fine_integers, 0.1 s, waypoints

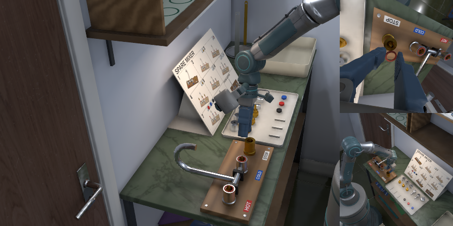R 417 224 108, -13 22 -97, -49 83 26, 26. Base. Camera -363 1015 924, 70 -45 -55, -58 -81 -8
41726,22431,10771,7988,-29398,-3818,2628,0,0,0

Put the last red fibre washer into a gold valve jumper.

41602,22297,10756,7987,-29373,-3868,46,43,-44,4
